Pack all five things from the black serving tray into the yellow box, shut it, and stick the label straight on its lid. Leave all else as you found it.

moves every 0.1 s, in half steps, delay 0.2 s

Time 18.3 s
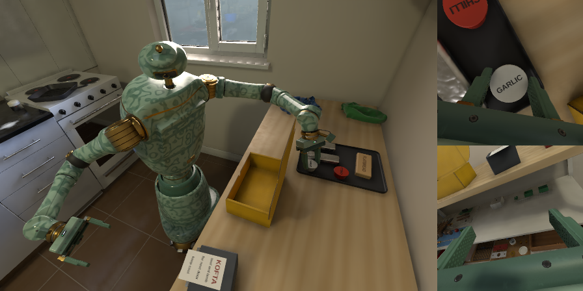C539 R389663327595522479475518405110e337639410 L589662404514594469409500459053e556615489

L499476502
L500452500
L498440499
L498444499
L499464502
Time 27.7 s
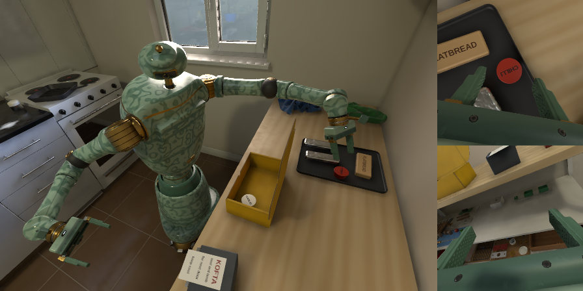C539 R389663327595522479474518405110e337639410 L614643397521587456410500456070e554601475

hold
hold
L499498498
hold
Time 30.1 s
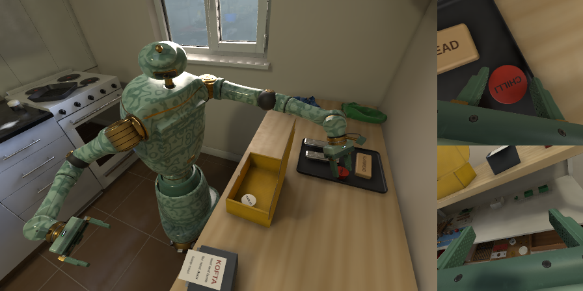C539 R389663327595522479475518405110e337639410 L616662391522587456410500456062e549610462

L500498500500500500496
L500498500
L500498500500500500496
hold
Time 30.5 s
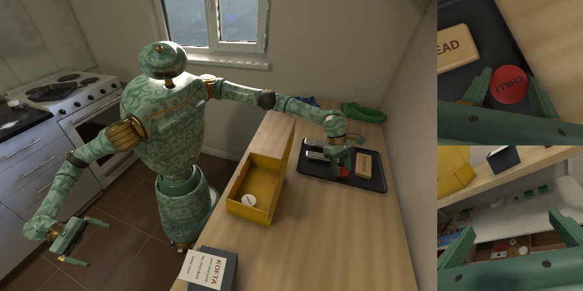C539 R389663327595522479475518405110e337639410 L616662391522587456410500456054e549610462

L498494499500500500496
L498474499
L499452502
L499442502
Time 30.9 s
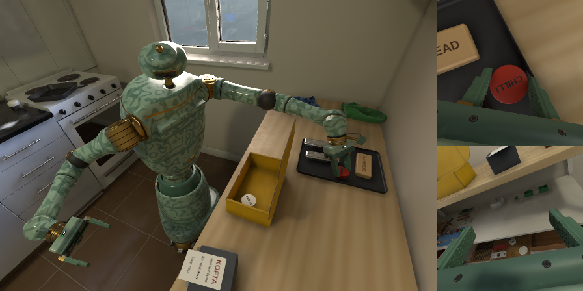C539 R389663327595522479475518405110e337639410 L616661391522587457410500456053e549610462

L498444501
L498466499
L499488502
hold
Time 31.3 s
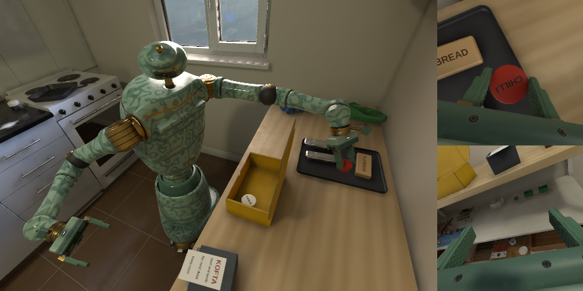C539 R389663327595522479475518405110e337639410 L616650391522587457410500456053e550604463

hold
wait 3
L499498502
hold
hold
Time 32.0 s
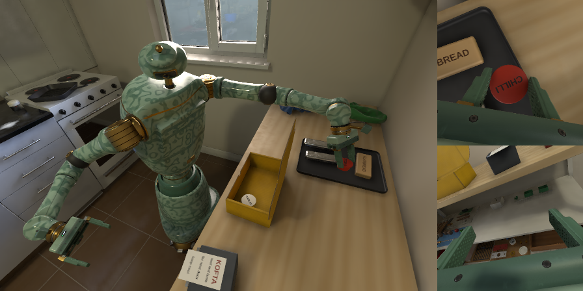C539 R389663327595522479475518405110e337639410 L616649391522587457410500456053e550604463

hold
L480492517502496501500
L460488536503494503500
L444484556505490506500
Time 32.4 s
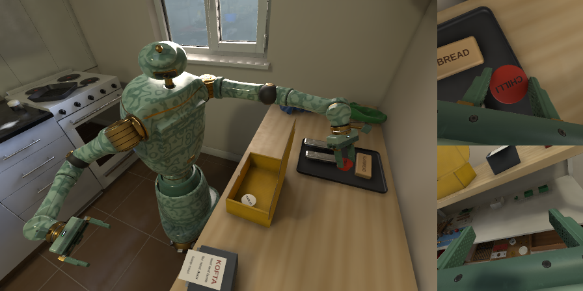C539 R389663327595522479474519405110e337639410 L615649391522588457410500456053e550604464

L427484564506488508500
L416484571510486509500
L415482575510484509500
L415480575510484509500
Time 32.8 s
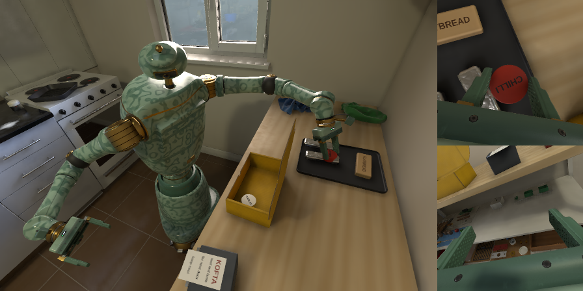C539 R389663327595522479475518405110e337639410 L602646403523590462414500448053e556602486

L415480575510484509500
L415482575512484510500
L415482575512484510500
L414482572510484509500
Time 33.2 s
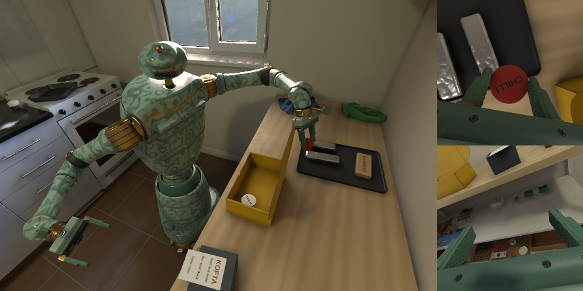C539 R389663327595522479475518405110e337639410 L584642419522593471422499438053e556598504

L413480568510484509500
L409480546508482507500
L405484511507480504500
L416488467504482501500
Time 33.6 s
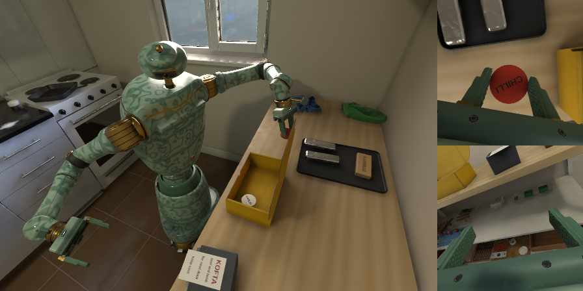C539 R389663327595522479475518405110e337639410 L566638434521596479430499429053e554595516

L436494427501486498500
L453498405497488495500
L464498397494490492500
L468498397492492491500
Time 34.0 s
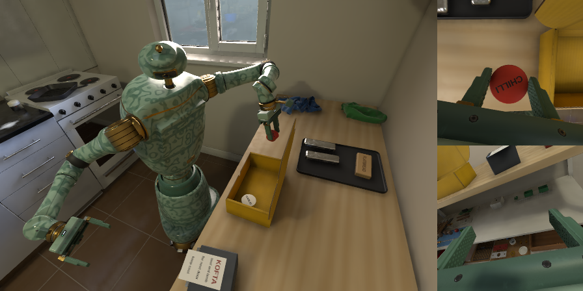C539 R389663327595522479474518405110e337639410 L550636424524596484439501421053e555591506

L469500395492492491500
L469500395494490492500
L469500395494490492500
L467500394492492491500
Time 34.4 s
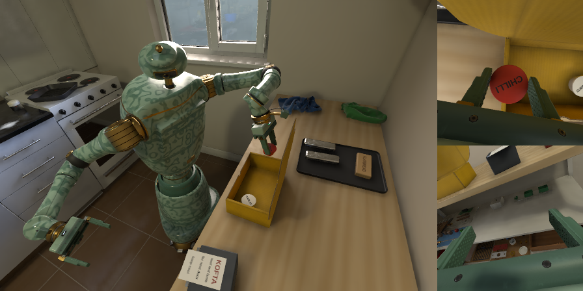C539 R389663327595522479474518405110e337639410 L543636402531593482445502416053e554590482

L469500395492492491500
L469500395492492491500
L469498395494492492500
L473508400494492492500
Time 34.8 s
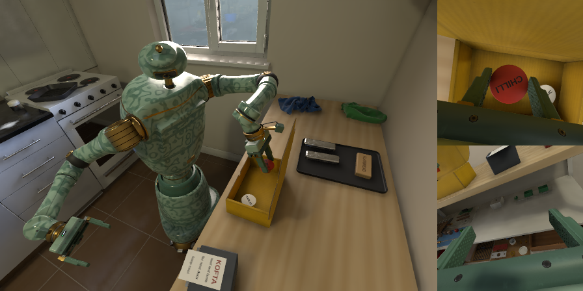C539 R389663327595522479474518405110e337639410 L536636379537591480451501413053e546589459

L481524409494492492500
L493544433493496494500
L505560464e479528473
L508568488498500499500
